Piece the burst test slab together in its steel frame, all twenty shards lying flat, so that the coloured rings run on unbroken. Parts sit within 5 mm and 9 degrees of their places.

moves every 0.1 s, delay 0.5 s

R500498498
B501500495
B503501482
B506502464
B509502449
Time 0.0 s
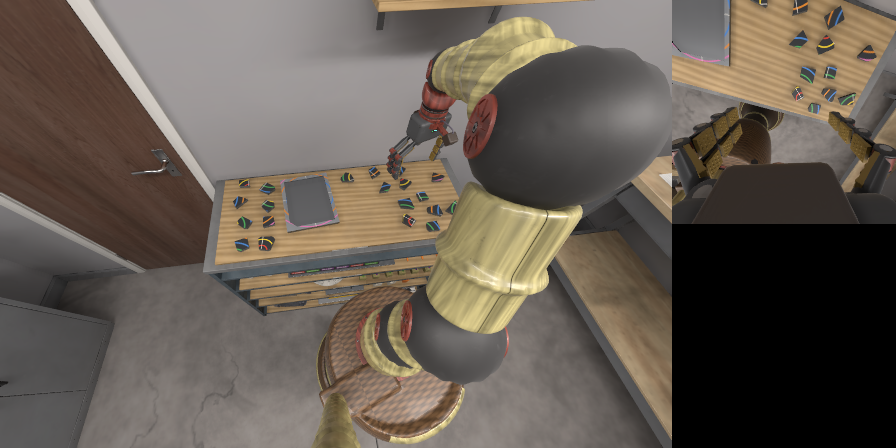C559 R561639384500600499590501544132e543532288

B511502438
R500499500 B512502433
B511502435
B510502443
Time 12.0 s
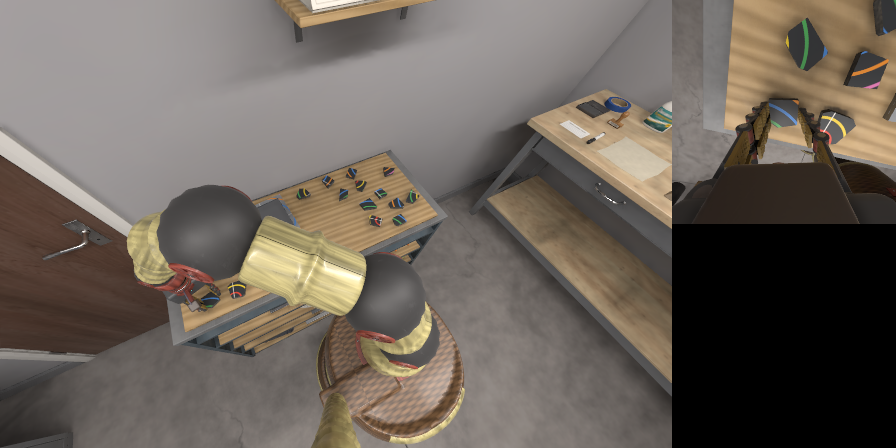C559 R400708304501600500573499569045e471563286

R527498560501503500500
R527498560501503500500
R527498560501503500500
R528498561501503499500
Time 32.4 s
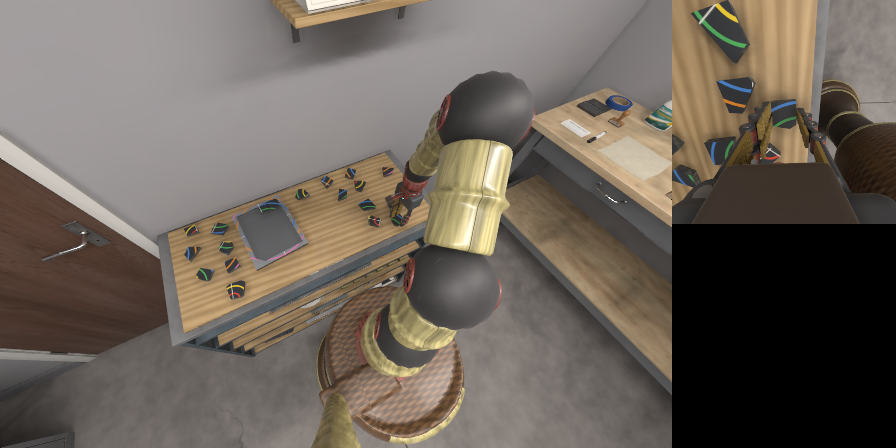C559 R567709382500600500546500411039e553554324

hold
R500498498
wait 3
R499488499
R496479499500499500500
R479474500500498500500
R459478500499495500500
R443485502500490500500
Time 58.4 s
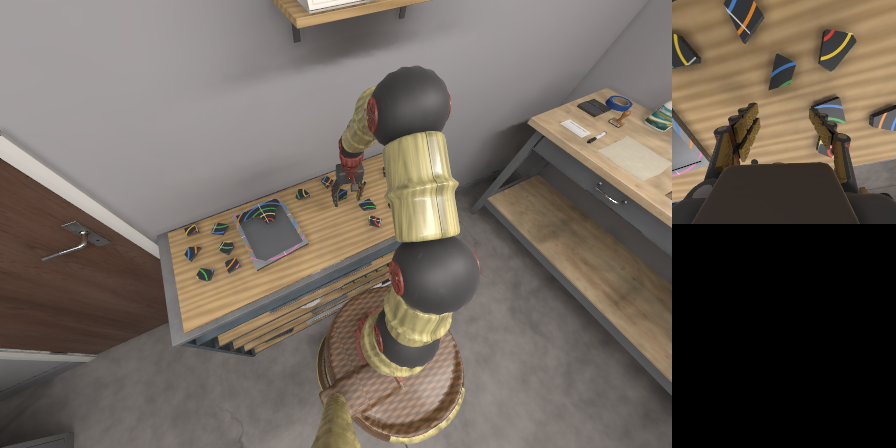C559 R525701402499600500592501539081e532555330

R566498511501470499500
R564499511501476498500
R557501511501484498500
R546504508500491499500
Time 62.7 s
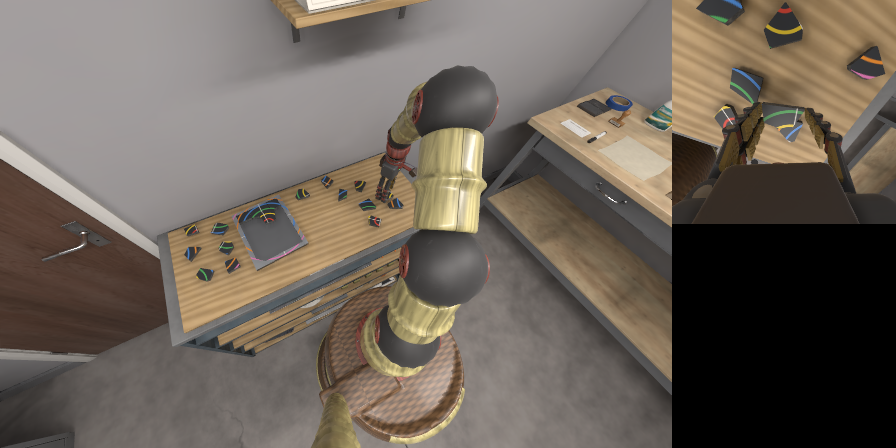C559 R545700406501600500574499567068e543556332

R433499488500537501500
R433499488500537501500
R433499487500537501500
R433498488500537501500
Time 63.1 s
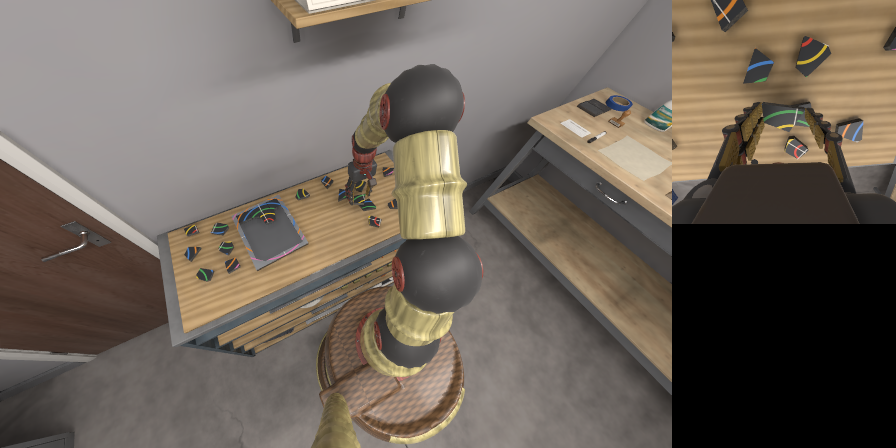C559 R520699402501600500597499526068e531555329

R433498488500537502500
R434499488500533502500
R436499488500527501500
R442501489500518501500
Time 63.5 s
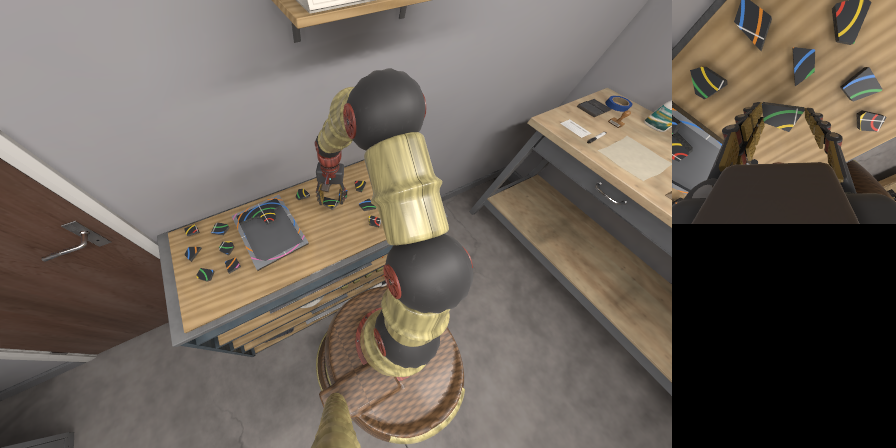C559 R493700397502600499596498473068e518556327

R452502492500511501500
R469505494
R484505497
R494503499500500502500
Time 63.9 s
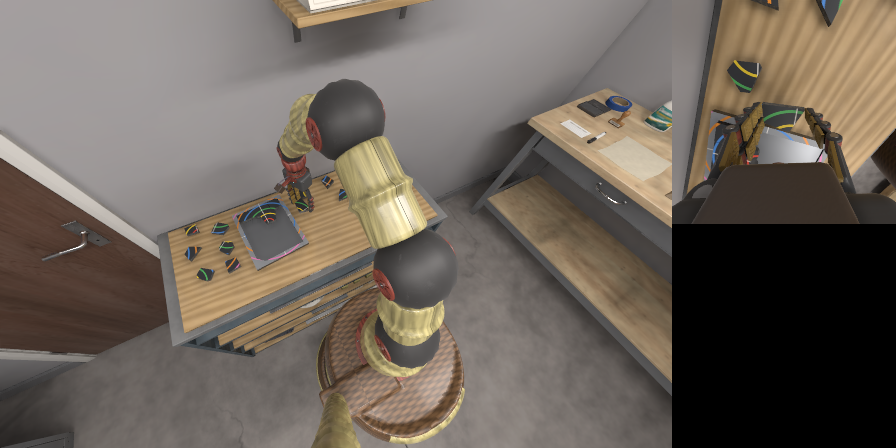C559 R462699392502600499571498429068e505559326

hold
hold
hold
hold
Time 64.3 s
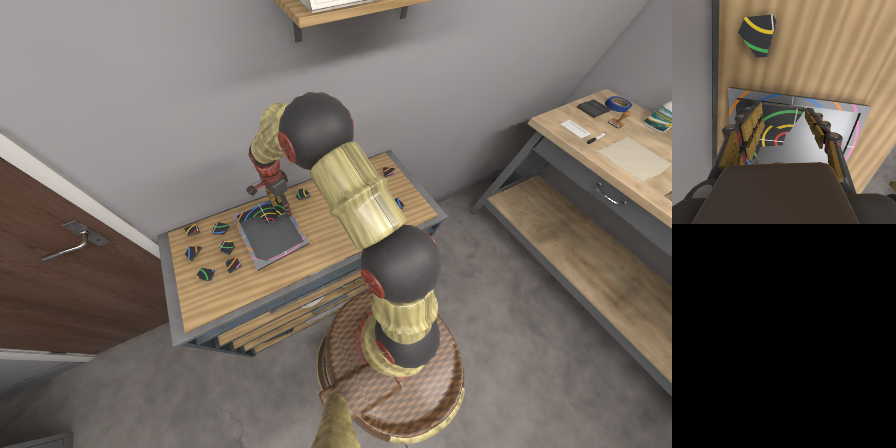C559 R451702389502600499566498425068e498562327

hold
R502498500
R503498500
hold
hold
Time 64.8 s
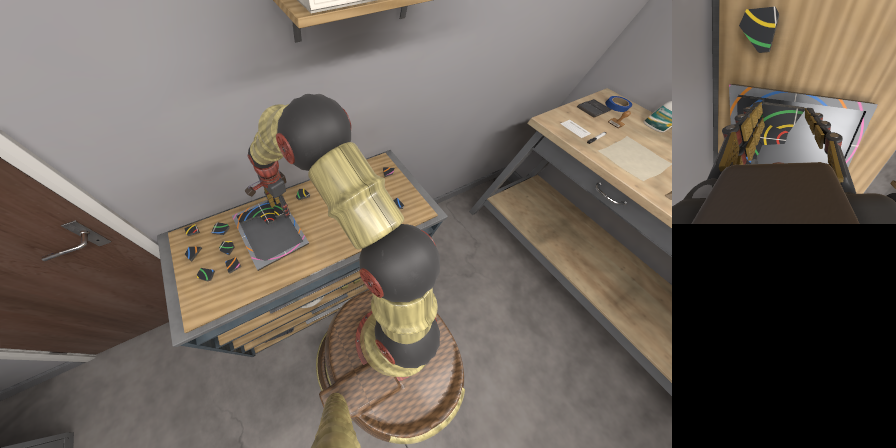C559 R450702390501600499566499425068e497563327

hold
hold
hold
hold
R502500500501500500500
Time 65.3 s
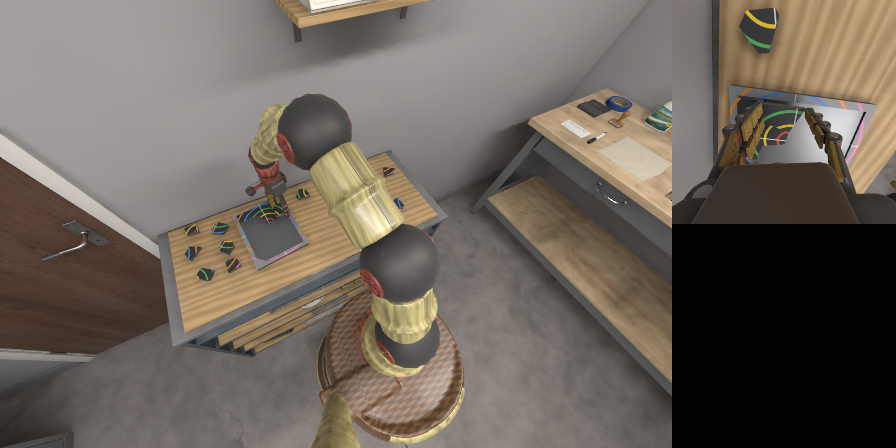C559 R450702390501600499566499425068e497563327

R502502500
R502503499
R501504499
R500504500
R499503500
R500501500
R501501499
hold
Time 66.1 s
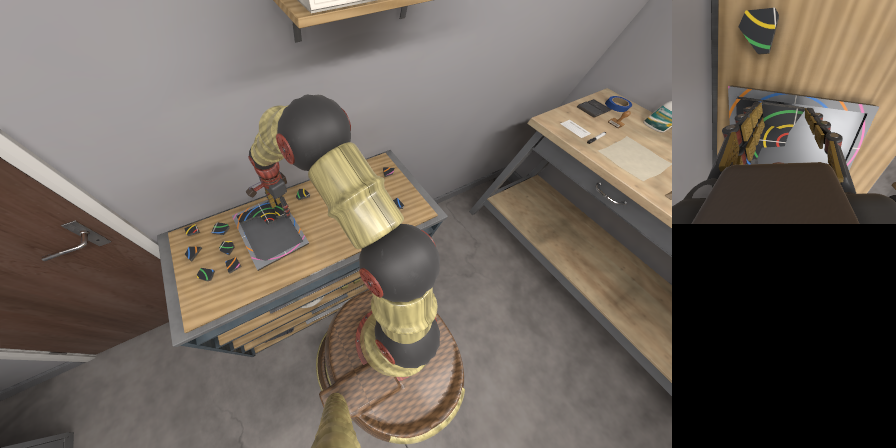C559 R450704390501600499566499425068e497563327

R502500499500500500510
R502499499500500500506
hold
R501498500
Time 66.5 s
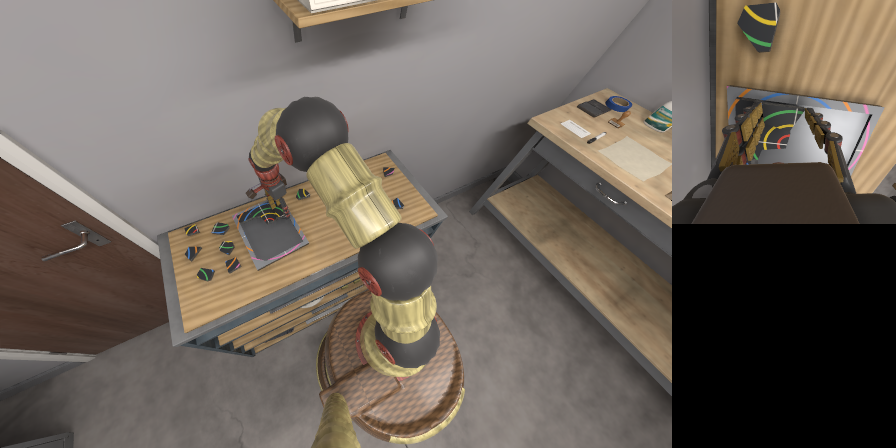C559 R450706390501600500566499425068e496564328

hold
hold
hold
hold
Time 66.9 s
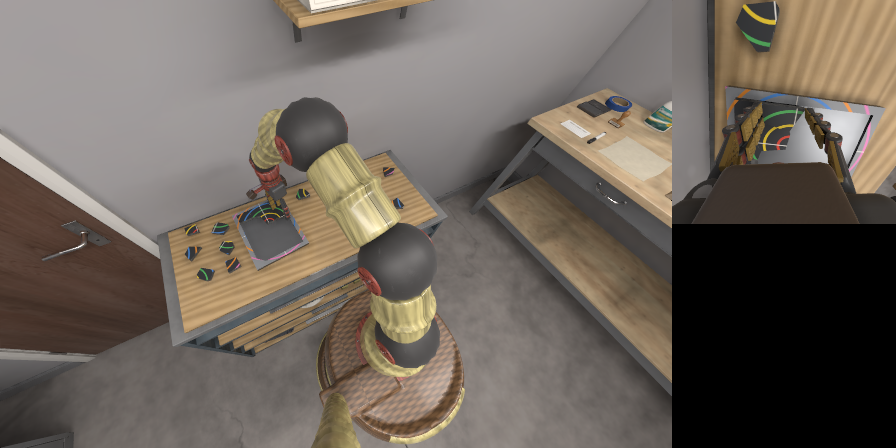C559 R450706390501600499566499425068e496565328

R502490499
R506483501500499500500
R523483510500495500500
R541491517500488500495
R549496522500478501500
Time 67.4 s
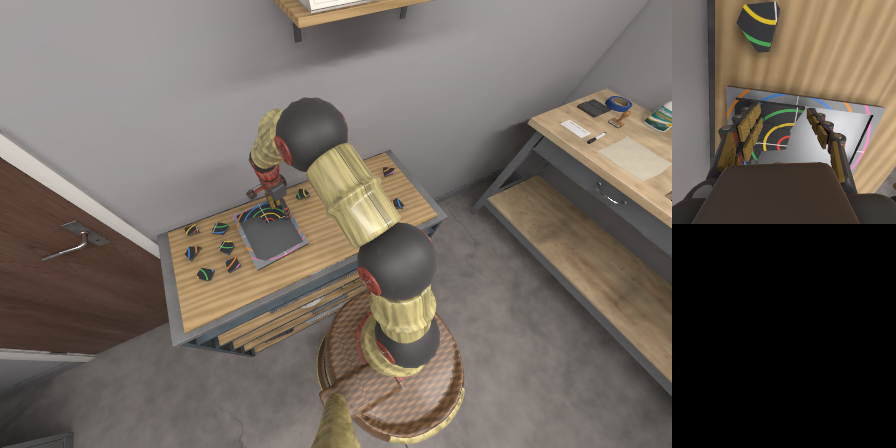C559 R450706390501600499566499425074e496565328

R548498521500469500500
R544498520500464500500
R542499518500463499500
R541499518500463499500
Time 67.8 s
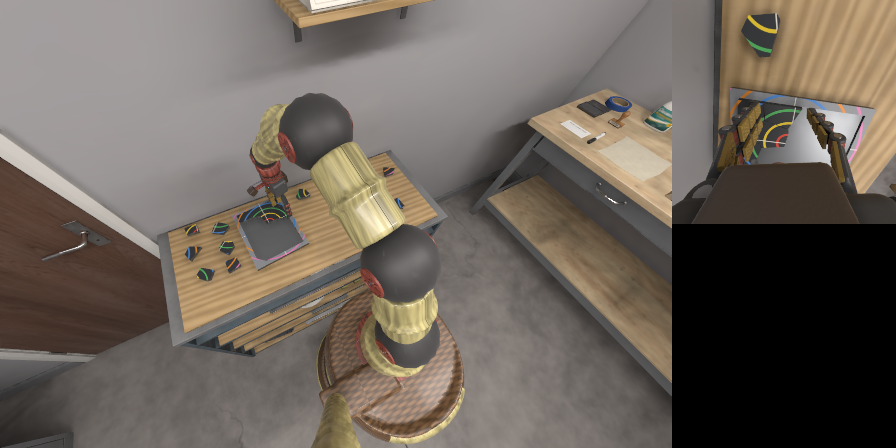C559 R456701393501600500570499429074e502561328

R542499518500463500500
R542498518501463500500
R543498518501463500500
R542498518500463499500
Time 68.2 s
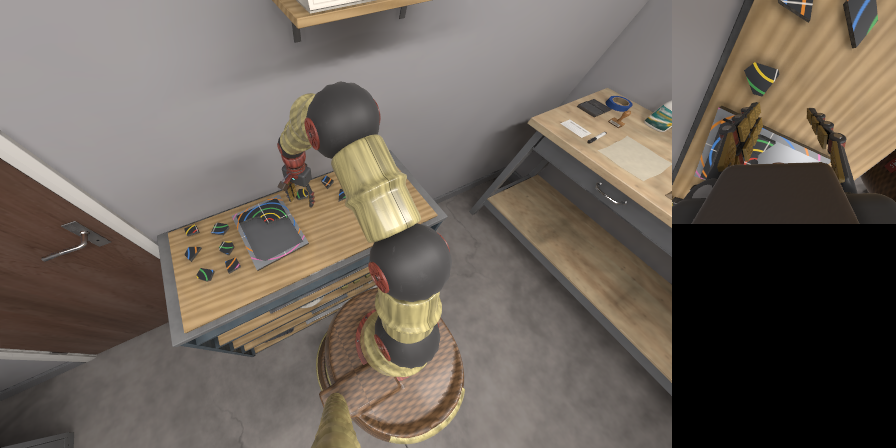C559 R476701402500600499596500473069e510561332

R541499518500463499500
R541499518501463500500
R542498518501463500500
R544498519501463499500
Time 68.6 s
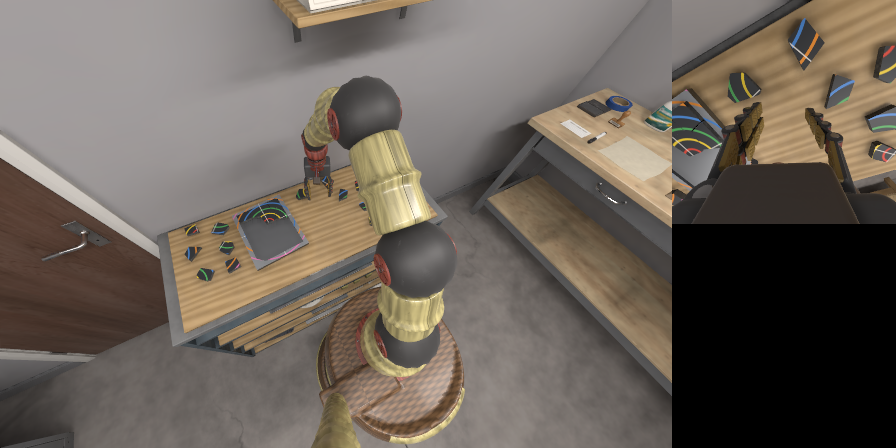C559 R494701410499600499596501526069e519561336

R544499519501465499500
R541501518500474500500
R536504515500484500500
R525506511501492499500
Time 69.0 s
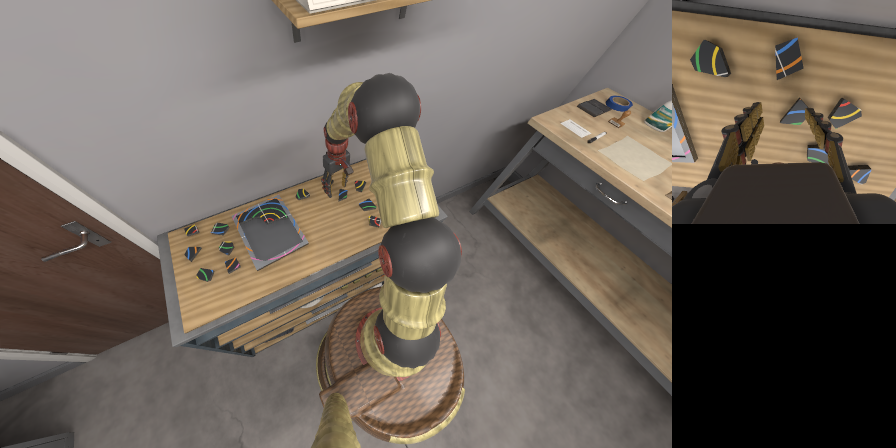C559 R509701417499600499574502567069e527563340

R513507505
R504503501
hold
hold
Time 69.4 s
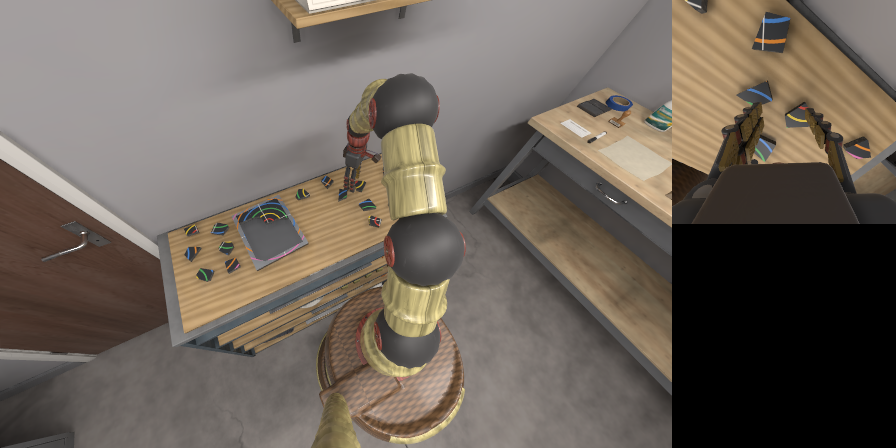C559 R528702426499600498536502593069e535566345

R500499498500500500500
hold
hold
hold
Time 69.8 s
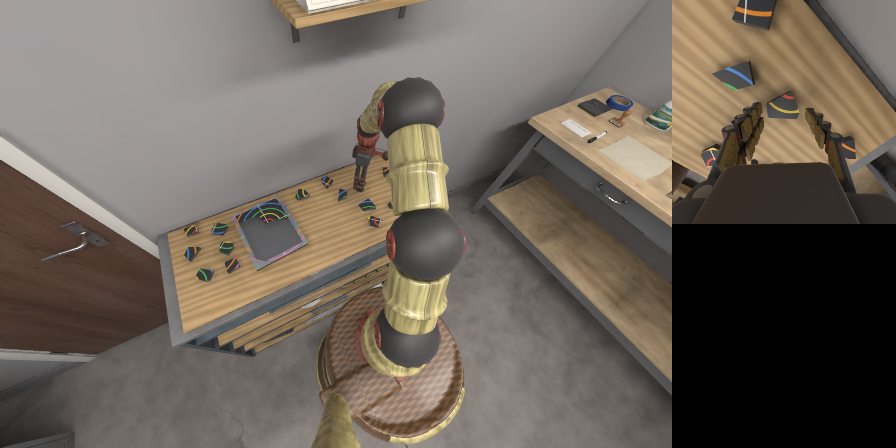C559 R532705427499600499534501594069e536568346

hold
R498497498
R497497498
hold
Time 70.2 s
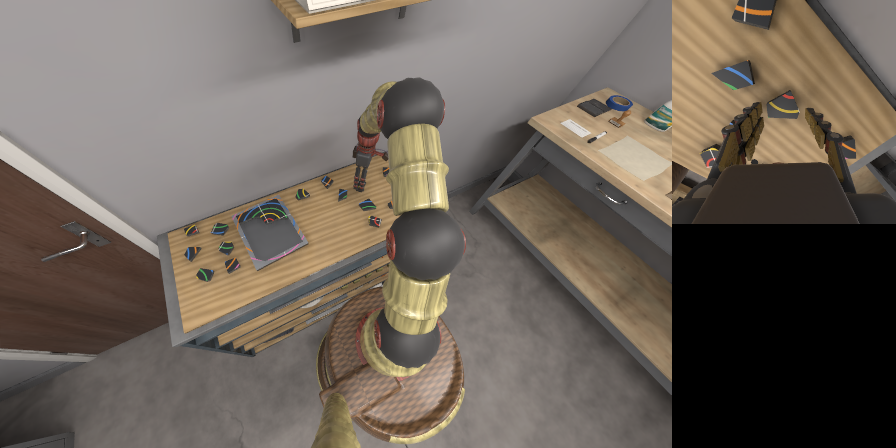C559 R532705427499600499534501594069e536568346

hold
hold
R500503498
R500507498500499500500
R500509498
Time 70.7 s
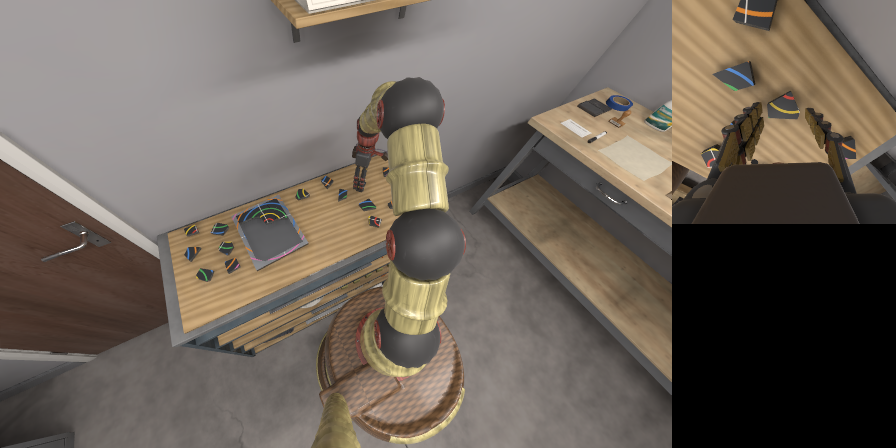C559 R531705427500600499534501594069e536568346

R500506499501500500483
R500503499
R500500499
hold
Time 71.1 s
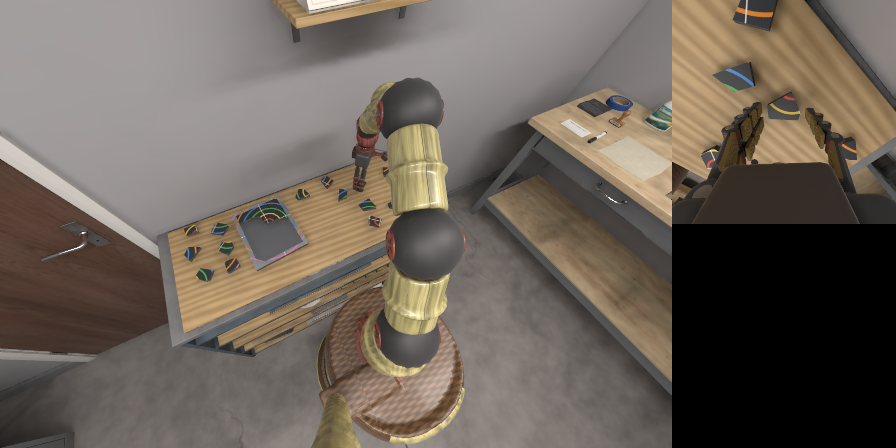C559 R531707427500600499533501594069e536569347

hold
hold
hold
R499499498500500500493
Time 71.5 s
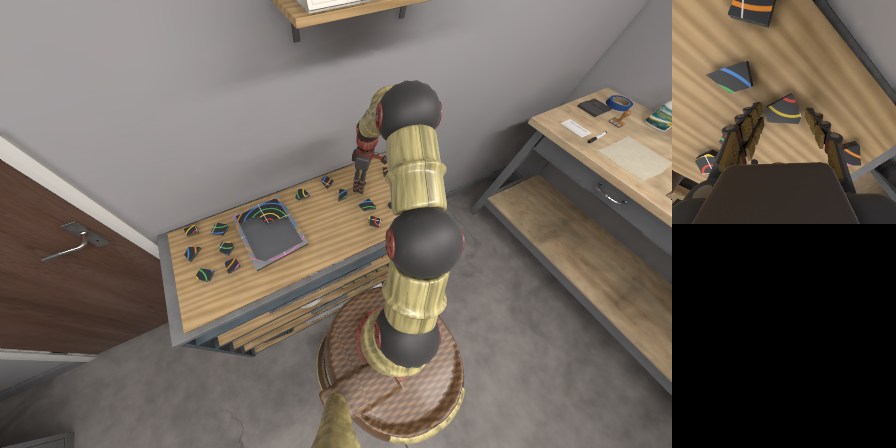C559 R531709427499600499534501594060e536570348

R499499498500500500504
hold
hold
hold
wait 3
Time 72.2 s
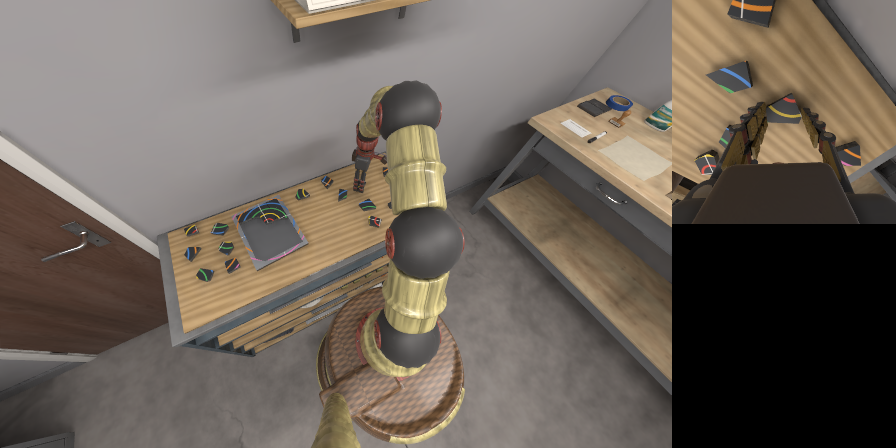C559 R531709427499600499534501594057e536570348

R500490499
R497480497
R483474491500504500500
R467476482500509499500
R454484477500519499500
R448492475500528500500
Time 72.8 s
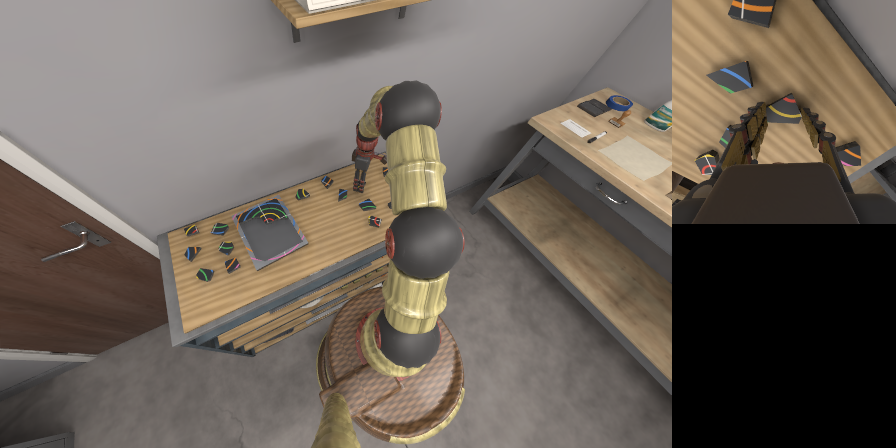C559 R531708427499600499533501594057e536570347

R450498476499534501500
R455498478499536501500
R457499478500537501500
R457498478500537501500
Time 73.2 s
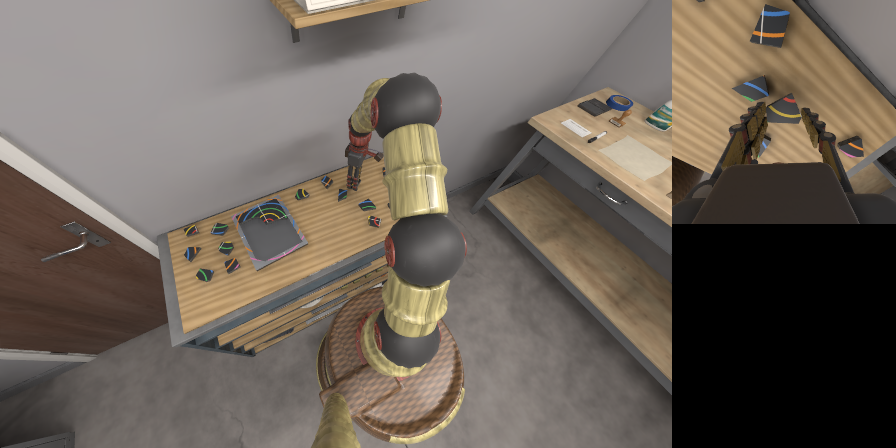C559 R519699421500600500547500588057e530563341

R456498478500537501500
R456498478499537501500
R456499478499537500500
R457499479500537500500
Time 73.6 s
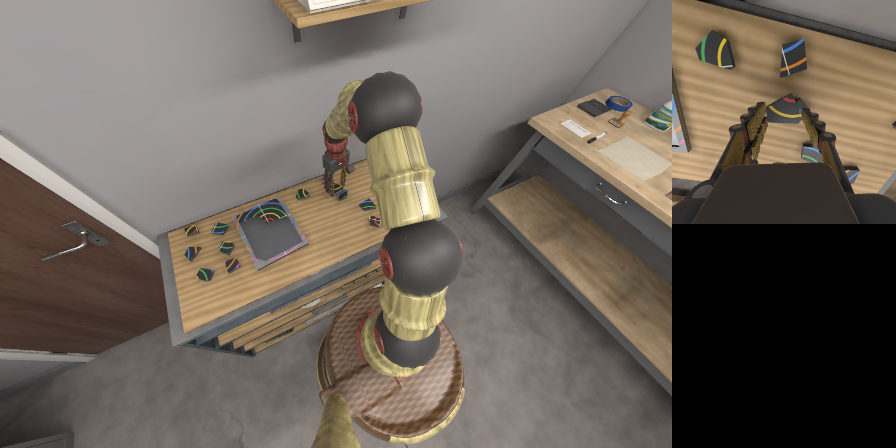C559 R500699412501600499584500554057e521560335

R458498479500537501500
R458498478500537501500
R458498478500538501500
R457498479500538501500
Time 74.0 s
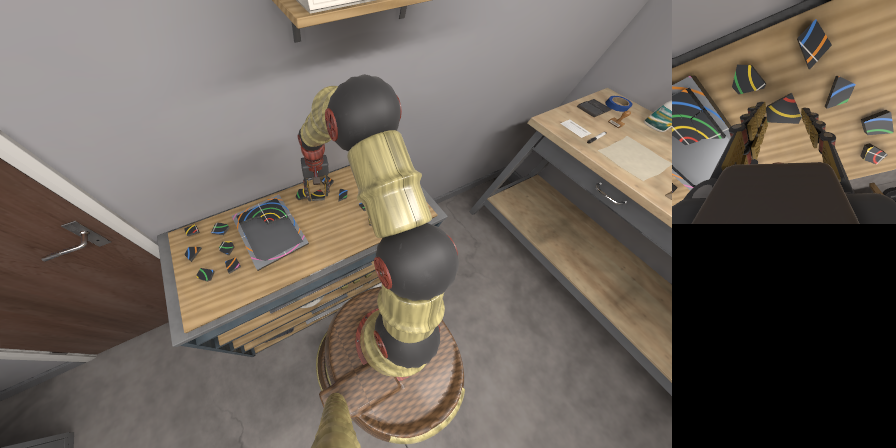C559 R481699403501600499600499503057e512560332

R457498479500537501500
R457499478500536501500
R454499477500535501500
R452498476500532501500
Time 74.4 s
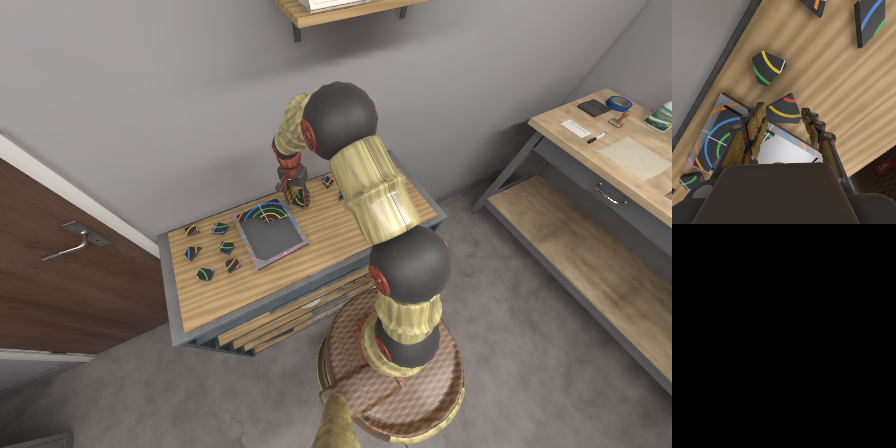C559 R463699394501600499587498451057e504560327

R455500477500523501500
R463502481500513501500
R476504488500506501500
R488505493
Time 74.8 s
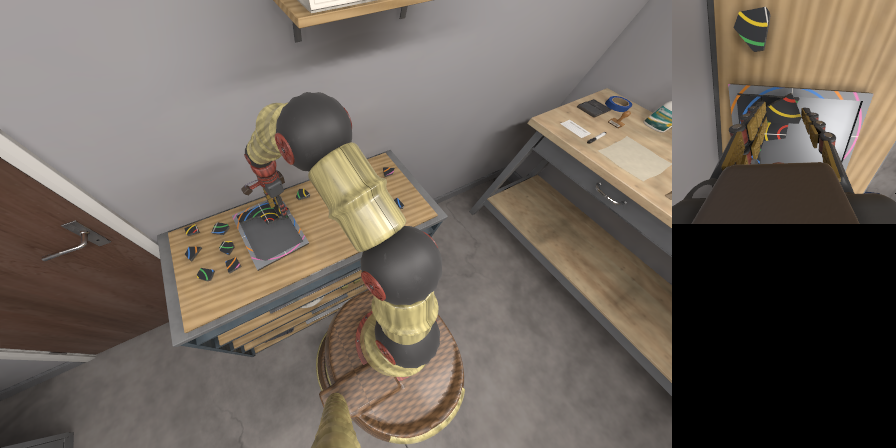C559 R444699386501600499550499414057e495561324

hold
R501499499
R502498499
hold
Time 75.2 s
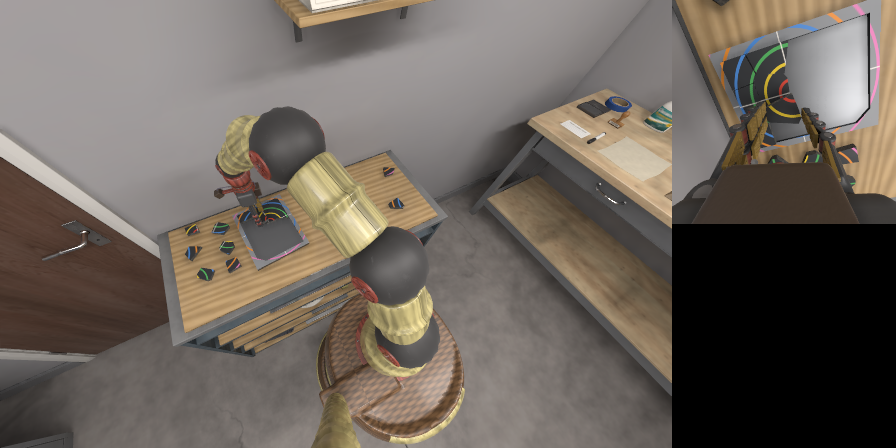C559 R428701378501600499529499404057e487565321

hold
hold
R502498500
R503498501
